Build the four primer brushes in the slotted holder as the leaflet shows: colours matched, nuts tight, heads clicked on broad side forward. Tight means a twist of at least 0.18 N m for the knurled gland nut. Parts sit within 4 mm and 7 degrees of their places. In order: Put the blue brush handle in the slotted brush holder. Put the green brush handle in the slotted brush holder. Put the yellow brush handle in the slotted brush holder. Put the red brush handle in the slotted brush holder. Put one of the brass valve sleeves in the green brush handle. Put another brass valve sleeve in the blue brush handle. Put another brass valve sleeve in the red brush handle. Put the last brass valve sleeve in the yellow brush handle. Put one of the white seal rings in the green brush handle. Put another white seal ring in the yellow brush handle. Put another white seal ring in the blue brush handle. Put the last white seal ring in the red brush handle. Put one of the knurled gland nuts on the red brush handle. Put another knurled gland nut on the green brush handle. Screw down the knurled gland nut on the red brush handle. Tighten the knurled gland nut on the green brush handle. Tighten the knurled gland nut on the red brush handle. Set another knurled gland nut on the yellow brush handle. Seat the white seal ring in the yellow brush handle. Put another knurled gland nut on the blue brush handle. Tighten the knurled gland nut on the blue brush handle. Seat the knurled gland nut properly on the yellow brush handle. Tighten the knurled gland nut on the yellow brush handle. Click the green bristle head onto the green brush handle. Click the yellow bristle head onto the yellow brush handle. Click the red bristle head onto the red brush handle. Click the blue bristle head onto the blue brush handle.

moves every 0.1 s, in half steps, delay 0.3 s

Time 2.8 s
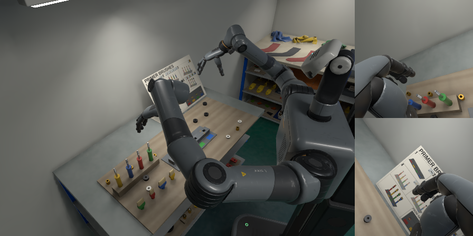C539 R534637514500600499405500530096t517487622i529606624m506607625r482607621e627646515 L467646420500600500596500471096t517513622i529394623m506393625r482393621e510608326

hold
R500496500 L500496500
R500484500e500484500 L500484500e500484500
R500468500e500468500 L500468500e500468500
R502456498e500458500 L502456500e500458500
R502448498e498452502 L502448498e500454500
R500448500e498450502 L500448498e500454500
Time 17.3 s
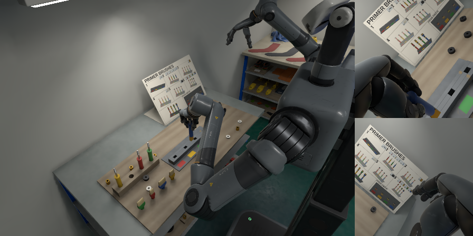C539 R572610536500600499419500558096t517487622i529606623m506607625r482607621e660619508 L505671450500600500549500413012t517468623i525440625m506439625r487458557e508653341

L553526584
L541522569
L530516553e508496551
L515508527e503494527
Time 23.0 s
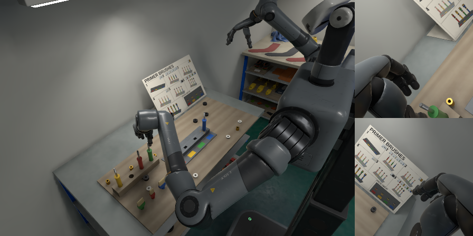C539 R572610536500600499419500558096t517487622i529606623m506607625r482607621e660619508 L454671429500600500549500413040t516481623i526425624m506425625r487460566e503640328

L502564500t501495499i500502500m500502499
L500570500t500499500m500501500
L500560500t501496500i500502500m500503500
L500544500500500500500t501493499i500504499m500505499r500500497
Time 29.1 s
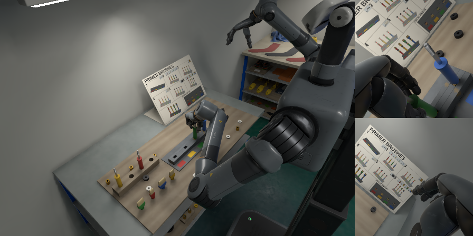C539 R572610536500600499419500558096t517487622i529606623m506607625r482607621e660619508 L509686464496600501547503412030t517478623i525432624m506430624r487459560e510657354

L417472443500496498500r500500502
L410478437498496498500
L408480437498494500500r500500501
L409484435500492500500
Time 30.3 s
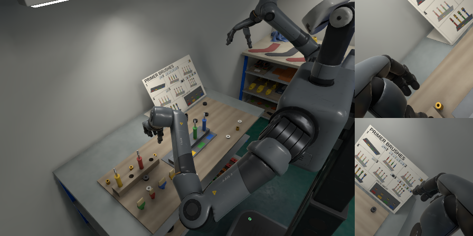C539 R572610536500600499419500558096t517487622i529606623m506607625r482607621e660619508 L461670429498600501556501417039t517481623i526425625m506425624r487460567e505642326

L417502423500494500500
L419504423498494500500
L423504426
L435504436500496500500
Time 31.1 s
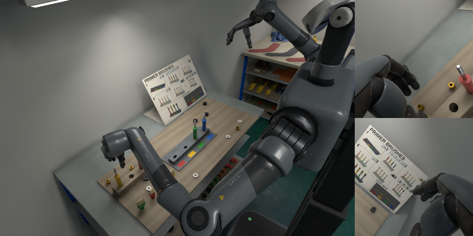C539 R572610536500600499419500558096t517487622i529606623m506607625r482607621e660619508 L426671395501600500563500422039t517481623i526425625m506425624r487460567e506632316

L500500500
L500504500t500498500i500503500m500502500
L500522498i500502500m500501500
L500546498t501493499i500504499m500503499r500499499
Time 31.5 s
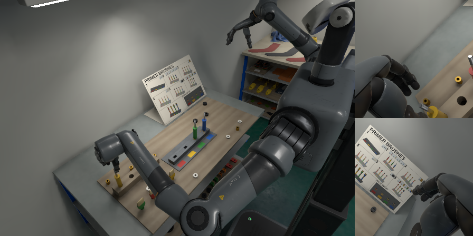C539 R572610537500600499419500558096t517487622i529606623m506607625r482607621e660619508 L424671393500600500563500422039t517481623i526425625m506425624r487460567e506632316

L500564498t500497500i500503500m500503500r500499500
L500570500t500496500i500503500m500502500
L502560500t500501501i500501501r500500501
L502544500t500499500i500501500m500501500
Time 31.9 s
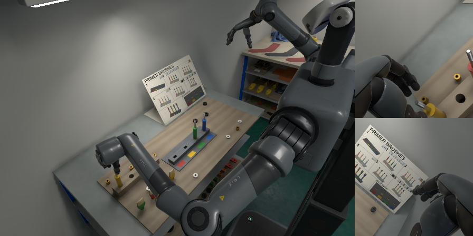C539 R572610536500600499419500558096t517487622i529606623m506607625r482607621e660619508 L424676393500600500563500422035t517479623i526427625m506427624r487460566e506634317

L500532500t500493499i500504499m500504499r500500498
L500522500t500496500i499506499m500504500r500501500
L500510500t500497500m500504500
Lt500498501m500503501r500500501
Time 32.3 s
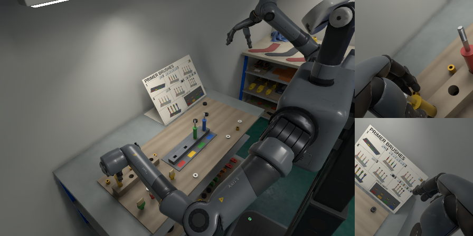C539 R572610536500600499419500558096t517487622i529606623m506607625r482607621e660619508 L424690393500600500563500422030t517476623i526430625m506429624r487459567e508639319

Li500503501m500504501
Lt500497500m500504500
Lt500495500i500504500m500505500
L500498500t500495500i499506500m500505500
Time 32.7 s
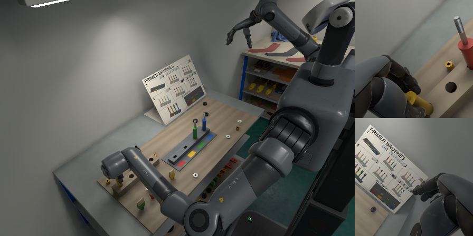C539 R572610536500600499419500558096t517487622i529606623m506607625r482607621e660619508 L424692393500600500563500422020t517471624i525435624m506434624r487460567e508640319

L500486500t499500500i499506500m500502500
L500472500t500496499i500502499
L500454500t501489497i500504498m500504498r500500498
L506440501t502483495i500504497m500505497r500500497
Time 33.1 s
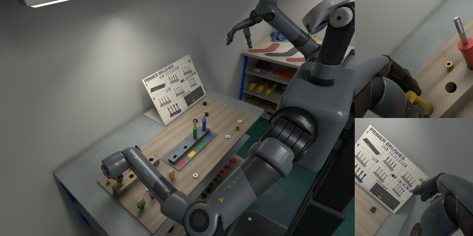C539 R572610536500600499419500558096t517487622i529606623m506607625r482607621e660619508 L424691393500600500563500422014t517469624i525439625m506438625r487460567e508639319

L529444510t502483495i500506498m500507497
L553456521i499507498r500500497
L575472531r500500497
L586478539t502486495i499508497
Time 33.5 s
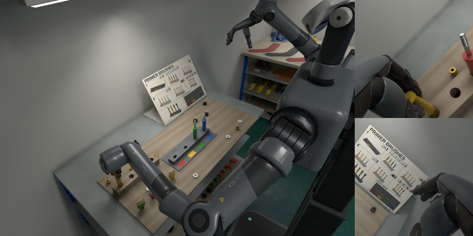C539 R572610536500600499419500558096t517487622i529606623m506607625r482607621e660619508 L424683393500600500563500422013t517468624i525439625m506438625r487459565e508637317

L591486546m500508497r500500497
L590492550
L589498554
L584498557m500507497r500499497
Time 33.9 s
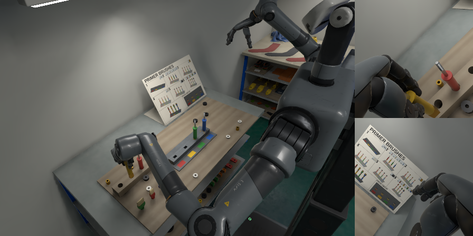C539 R572610536500600499419500558096t517487622i529606623m506607625r482607621e660619508 L441675401499600500563500422012t517467623i525439625m506438625r487459561e512636311

L584502561
L581504563
L579506566
L576510568r500499499
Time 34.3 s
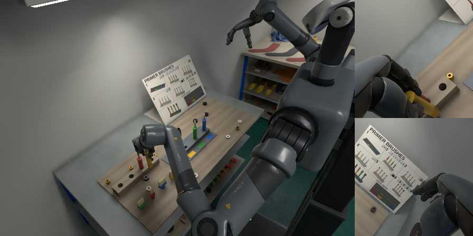C539 R572610536500600499419500558096t517487622i529606623m506607625r482607621e660619508 L461675413500600500563500423012t517467623i525439624m506439624r487459558e513641314

L574512570500500498500
L573512574
L571514575
L565514572
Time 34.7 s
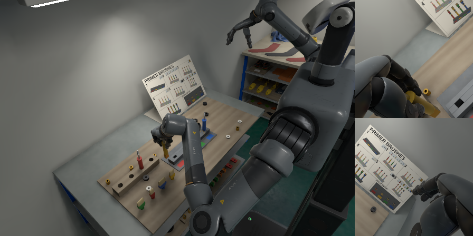C539 R572610536500600499419500558096t517487622i529606623m506607625r482607621e660619508 L477676428500600500563500423012t517467623i525439624m506439624r487458557e511649324

L553512559e497520558
L540510545e497512544
L522506523
hold
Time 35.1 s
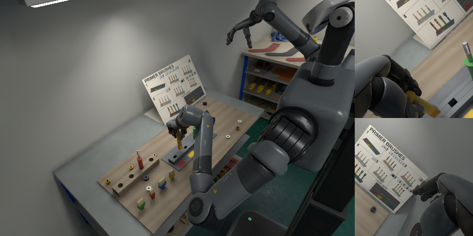C539 R572610537500600499419500558096t517487622i529606623m506607625r482607621e660619508 L491679442500600500563500423012t517467623i525439624m506439624r486458556e511654336

hold
hold
hold
hold
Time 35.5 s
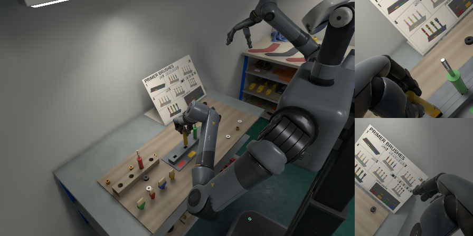C539 R572610537500600499419500558096t517487622i529606623m506607625r482607621e660619508 L496681448501600500563500423012t517467623i525439624m506439624r486458556e511656342

L500506502499502504500
L500514502498502508500
L500516500499502506500
L500512500
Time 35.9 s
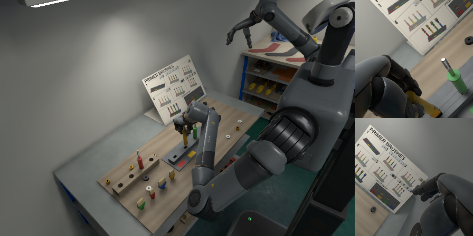C539 R572610537500600499419500558096t517487622i529606623m506607625r482607621e660619508 L496681448500600500563500422012t517467623i525439624m506439624r486458556e511656342

L500510500
L500508500
L500506498
L500506498
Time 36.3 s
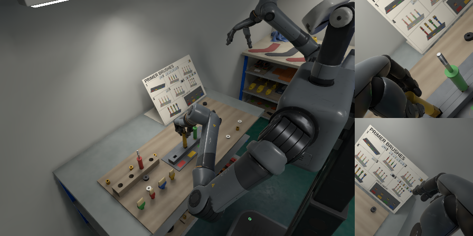C539 R572610536500600499419500558096t517487622i529606623m506607625r482607621e660619508 L496684448497600499562501422011t518467623i525440624m506438625r486458556e511656341

L500512500
L500518500
L500512500t500489497i500505499
Lt499491497i500504499m500506497
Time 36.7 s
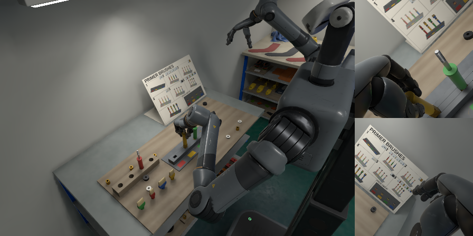C539 R572610536500600499419500558096t517487622i529606623m506607625r482607621e660619508 L496686448497600499562501422011t518467623i525440624m506438625r486458556e512657341

hold
hold
L500514500
L500524500t500492498i500503499m500505498
L500520500t500497500i500501500m500502500
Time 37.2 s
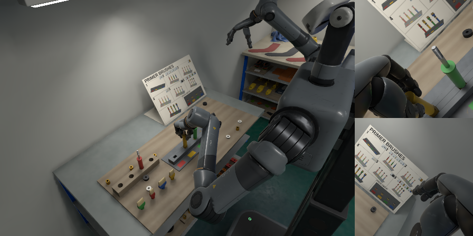C539 R572610536500600499419500558096t517487622i529606623m506607625r482607621e660619508 L496688448497600499562501422012t518467623i525440624m506438624r486458556e512657341

L500510500t500501500i500499500m500499500
Lt500501500i500498500m500498500
Lt500502500i500498500m500497500
Lt500502500i500497500m500497500
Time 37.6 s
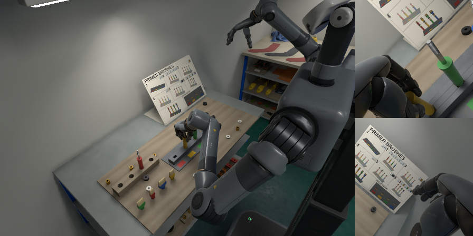C539 R572610536500600499419500558096t517487622i529606623m506607625r482607621e660619508 L496691448497600499562501422013t518469624i525440624m506438625r486458556e513658340

L498496500t500506500i501494500m500494500r500501502
L500472500t499509500i501490500m500492500r500501505
L498448498t499502500i500497500m500499500r500501505
L480444488t499505500i501494500m500496500r500501505
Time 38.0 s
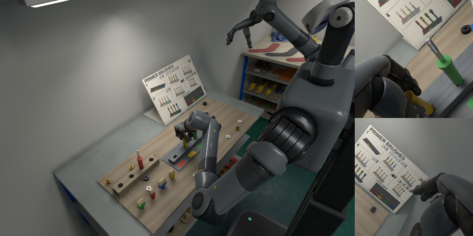C539 R572610537500600499419500558096t517487622i529606623m506607625r482607621e660619508 L496691448497600499562501422020t518471624i525436624m506434624r486458556e513658340

L458450475t500505500i500495500m500495500r500501505
L434464461r500501505
L414474448500498498500e483462454
L405480443m500499500
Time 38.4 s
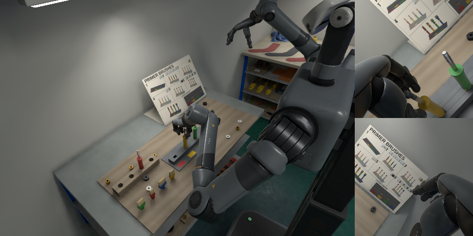C539 R572610537500600499419500558096t517487622i529606623m506607625r482607621e660619508 L491680446497600499562501422033t517478624i526428624m506428624r487459563e510655339

L405482443500500498500
L407484445500500498500
L405486445500498498500
L403486444
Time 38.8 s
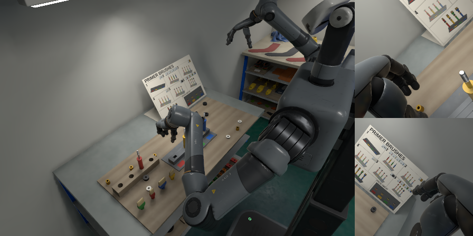C539 R572610536500600499419500558096t517487622i529606623m506607625r482607621e660619508 L472675434498600500562501422040t517481624i526425624m506425625r487460566e507647329

L407486445
L422488452
L442490464500498500500
L469494482
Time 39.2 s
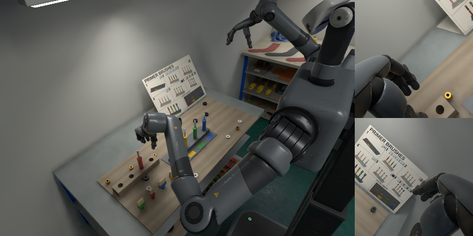C539 R572610537500600499419500558096t517487622i529606623m506607625r482607621e660619508 L452672422500600500563500422040t517481624i526425624m506425625r487460566e506640323

L491498496500500500500
L500500500
hold
hold
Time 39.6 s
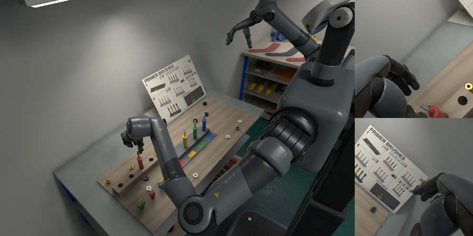C539 R572610536500600499419500558096t517487622i529606623m506607625r482607621e660619508 L443671417500600500563500423040t517481624i526425624m506425625r487460566e505638322

hold
L502524500t500496500i500504500m500505500
L502548498t500495500i500501500m500502500
L502566498t500498500i500501500
L502570500t500498500i500501500m500501500
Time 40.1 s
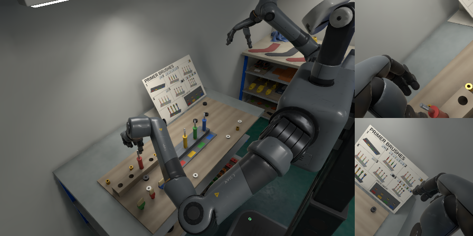C539 R572610536500600499419500558096t517487622i529606623m506607625r482607621e660619508 L444671417500600500563500423040t517481624i526425624m506425625r487460566e505638322

L500560500t500493499i500504500m500505499r500500498
L500546500t500496500m500505500r500500501
L500532500t500496500i500504500m500505500r500500501
L502522500t500498500i500504500m500504500
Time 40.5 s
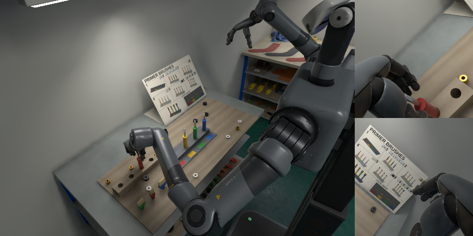C539 R572610536500600499419500558096t517487622i529606623m506607625r482607621e660619508 L444687417500600500563500423031t517477623i526428624m506429624r487460566e508643323

L502510498t500497500i500504500m500505500
L500504498t500497500i500504500m500505500
Lt500497500i500504500m500504500
Lt500497500i500504500m500505500
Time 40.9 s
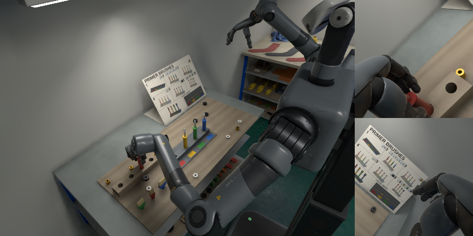C539 R572610537500600499419500558096t517487622i529606623m506607625r482607621e660619508 L444692417500600500563500423023t517473623i525433624m506434624r487460567e509645323

Lt500496500i500504500m500505500
L500496500t500501500i500504500m500499500
L500488500i500504500m500499500
L500474500t500497499i500501500m500502499
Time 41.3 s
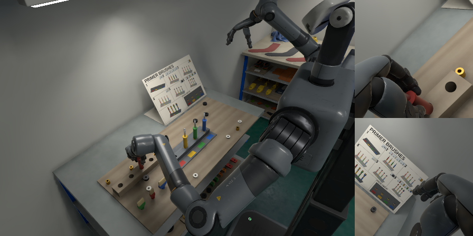C539 R572610536500600499419500558096t517487622i529606623m506607625r482607621e660619508 L444692416500600500563500423015t517470624i525438624m506439625r487460567e509645323

L500456500t501490498i500502499m500506498r500500498
L504446501t501485496i500504498m500508497r500500497
L519450506t501485496i500505498m500509497
L540462514r500500497
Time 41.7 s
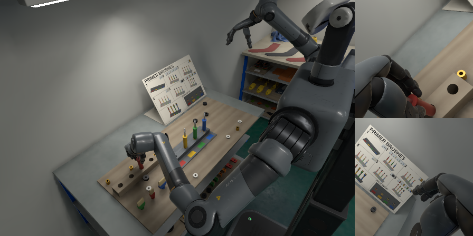C539 R572610536500600499419500558096t517487622i529606623m506607625r482607621e660619508 L444687417500600500563500423014t517470623i525440624m506438625r487460567e508643323

L564478525t500488497r500500497
L582488530t500487496m500510495
L591498534t500486495i500505498m500511495r500500497
L589502536r500500497
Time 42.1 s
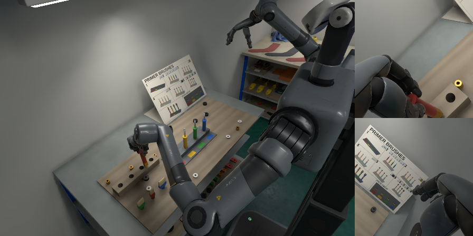C539 R572610536500600499419500558096t517487622i529606623m506607625r482607621e660619508 L452678420499600500563500423011t518467623i525441624m506438625r487460563e508642321

L588508538t500486496
L582510537i500504499r500499497
L567510532
L548508526e501512516
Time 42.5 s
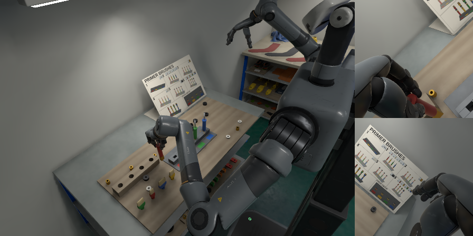C539 R572610536500600499419500558096t517487622i529606623m506607625r482607621e660619508 L472679428499600500563500423011t517467623i525442623m506439625r487460559e511648323

L526506515
Lr500499499
L500500500500500498500t500491497i500502499m500509496
Lr500498499
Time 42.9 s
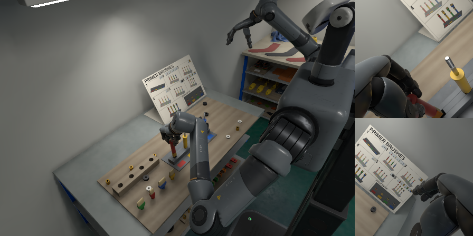C539 R572610537500600499419500558096t517487622i529606623m506607625r482607621e660619508 L482681433499600500563500423011t517468623i525442624m506439625r487459557e512651326

hold
Li500501500
hold
L502500500499502504500
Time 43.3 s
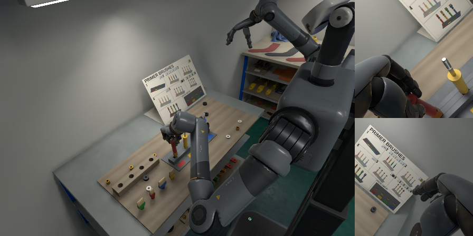C539 R572610536500600499419500558096t517487622i529606623m506607625r482607621e660619508 L483681433500600500563500423011t517468623i525442623m506439625r486457556e512651327

L504502501498506508500
L504502501498506510500
L504504501498506510500
hold
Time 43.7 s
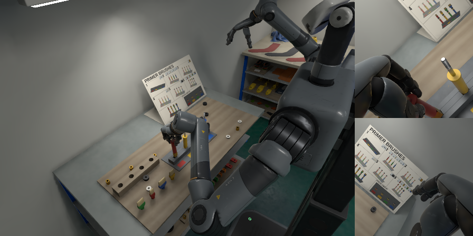C539 R572610537500600499419500558096t517487622i529606623m506607625r482607621e660619508 L483681433498600500563501422011t517468623i525441624m506439625r486457556e512651327

L502504500
L500504500
L500506500
L500506500
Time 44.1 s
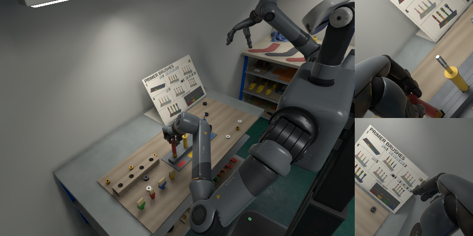C539 R572610537500600499419500558096t517487622i529606623m506607625r482607621e660619508 L483682434493600499560503420011t517468623i525441624m506439625r486457556e512651326

L500508500
L500512500
L500516500
L500512500
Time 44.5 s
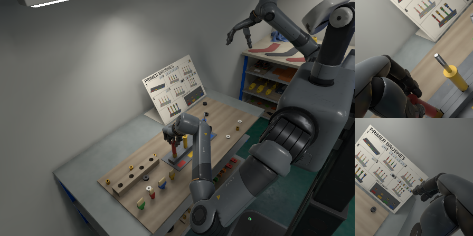C539 R572610536500600499419500558096t517487622i529606623m506607625r482607621e660619508 L483683434493600499560503420011t517468623i525441624m506439625r486457556e512651326

hold
hold
hold
hold
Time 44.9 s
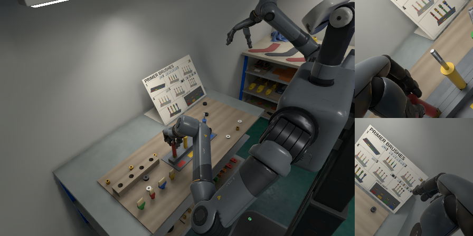C539 R572610537500600499419500558096t517487622i529606623m506607625r482607621e660619508 L483686434493600498560503420011t517468623i525441624m506439625r486457556e513652326

hold
L500498498
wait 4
Rr501492501
Rr503463497
Rr505437472
Rr504445451
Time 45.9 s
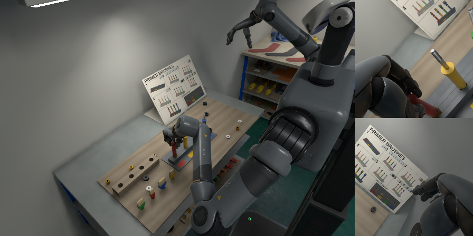C539 R572610537500600499419500558096t517487622i529606623m506607625r482607621e660619508 L483686434493600499560503420011t517468623i525441624m506439625r486457556e513652326

Rr502470454
Rr500493473
hold
Rr500500494
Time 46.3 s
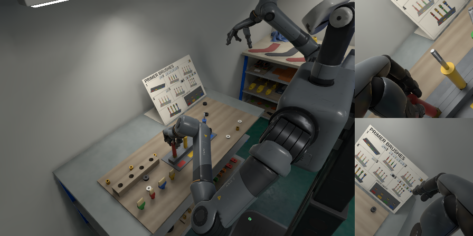C539 R572610536500600499419500558096t517487622i529606623m506607625r487542586e660619508 L483686434493600499560503420011t517468623i525441624m506439625r486457556e513652326

R499512496500496500500t500505502i499495501m500494500 L500506500
R497536485500490500500t500511502i499489501m500489500 L500518500
R493560474500482500500t500511502i499489501m500488500 L500522500t500495499i500501500m500505498
R490578466500474500500t500510500i499488500m500488500 L500514500t500501500i500501500m500501500
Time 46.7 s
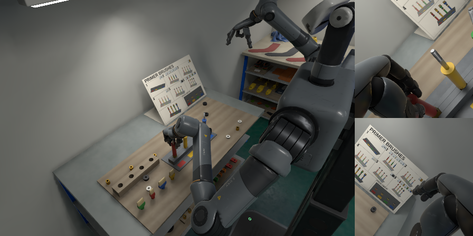C539 R572610536500600499418500558096t517487622i529606624m506607625r487540569e660620508 L483686434493600499560503420011t517468623i525441624m506439625r486457556e513652326

R491588462500468500500t500510500i499488500m500488500 L500506500i500499500m500499500
R494590460500466500500t500510500i499489500m500488500 Lt500501500i500498500m500498500
R494584458500466500500t500512500i499489500m500488500 Lt500501500i500497500m500497500
R496578458500464500500t500511500i499489500m500488500 Lt500503500i500496500m500497500
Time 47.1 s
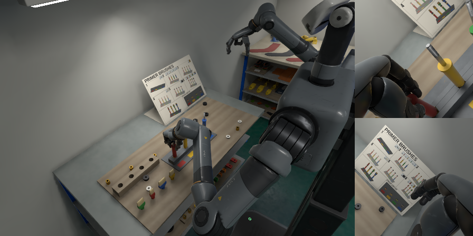C539 R570625530500600499410500544075t517500624i528591625m506593625r487540567e663631502 L483689434493600499560503420013t518469623i525442624m506438625r486457556e514653326

R498574459500464500500t500510500i500495500m500495500 L500486498t500509500i501490501m500491500r500502504
R498572461500464500500t500503500i500495500m500495500 L500462498i501489500m500491499r500501505
R498570459500464500500t500507499i500495499m500495499r500500499 L495448495500498500500t499503500i501495500m500497499r500501505
R500568459500464500500t500500499i500498500m500498500r500500499 L484452489500494500500t499504500i501494500m500496500r500501506
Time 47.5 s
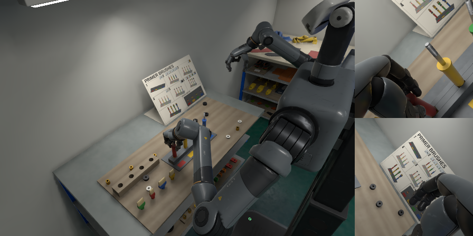C539 R569643521500600500402500519048t517513624i526577625m506578625r487540567e667641494 L483689434493600498560503420019t517472623i525438624m506435625r486457556e514653326

R502568458498466500500t500503500i500498500m500498500 L465476481500488498500m500497500
R501568455498466500500t501513498i500494499m500494499r500500498 L437504477501482496500r500501504
R501568455500464500500t500501500i500501500m500501500r500500501 L420530490501476494500t500502500i500498500r500501503
R501570455500464500500r500500501 L419544519503470495500
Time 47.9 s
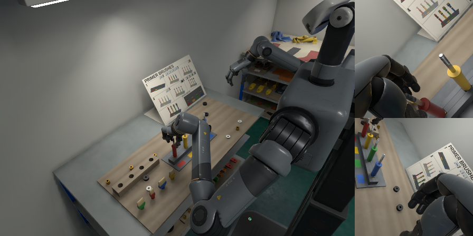C539 R569656514500600500400500495038t517519623i526573624m506573624r487540566e669644490 L481680432493600499561503421032t517478624i526430624m506429624r487458562e512650326

R503574454500466500500t499494501 L429554541503470496500
R505576452500466500500 L441564552501472496500
R506578448500466500500 L459568543500476498500
R505580444500466500500 L478562526502482500500e504516540
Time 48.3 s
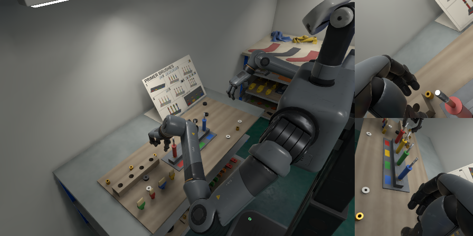C539 R569671503500600500405500469034t517522623i526573624m506573624r487540566e672647485 L466685431497600499574501433039t516481623i526426625m506425625r487460567e511652329

R505572446500472500500 L494546511502490500500
R505556456500480500500 L499520504
R503536472500488500500
R502516488
